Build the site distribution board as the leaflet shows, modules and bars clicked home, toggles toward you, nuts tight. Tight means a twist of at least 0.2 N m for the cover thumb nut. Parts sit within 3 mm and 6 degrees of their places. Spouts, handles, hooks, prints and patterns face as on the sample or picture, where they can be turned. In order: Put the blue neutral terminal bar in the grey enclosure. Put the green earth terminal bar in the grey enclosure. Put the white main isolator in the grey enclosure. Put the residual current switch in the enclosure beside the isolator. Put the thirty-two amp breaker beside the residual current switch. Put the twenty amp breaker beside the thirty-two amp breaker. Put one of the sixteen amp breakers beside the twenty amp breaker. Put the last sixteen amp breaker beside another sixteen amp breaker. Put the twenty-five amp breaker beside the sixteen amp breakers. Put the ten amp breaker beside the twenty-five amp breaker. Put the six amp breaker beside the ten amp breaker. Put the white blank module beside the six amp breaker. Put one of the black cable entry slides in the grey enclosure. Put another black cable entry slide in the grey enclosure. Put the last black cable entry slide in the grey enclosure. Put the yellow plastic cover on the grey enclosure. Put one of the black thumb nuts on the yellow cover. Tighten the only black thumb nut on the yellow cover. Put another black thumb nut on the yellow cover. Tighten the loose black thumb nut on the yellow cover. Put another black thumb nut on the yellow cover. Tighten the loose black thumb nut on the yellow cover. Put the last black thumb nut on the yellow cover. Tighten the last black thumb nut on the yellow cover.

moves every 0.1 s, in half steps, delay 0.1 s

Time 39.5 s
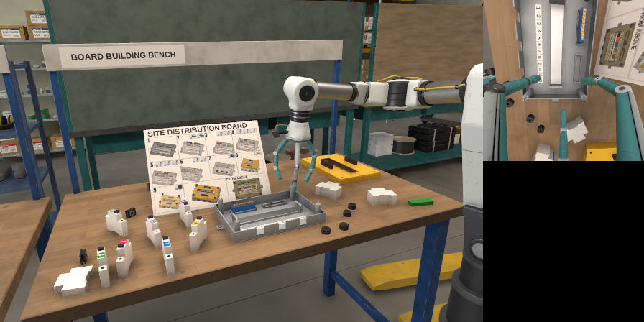C517 R551598502494600502519499598094t500438700i543525700m458525699e643537526

R673506514466554487500
R673506514467554486500
R673508514468554484500
R673508514468552479500
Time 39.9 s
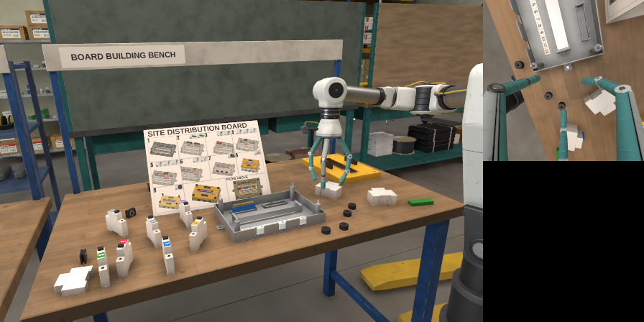C517 R578600504498599485547514587094t500438700i543525700m457525699e670541530

R674508512468552477500
R673508514469552476500
R673510514470552474500
R673512514471550472500
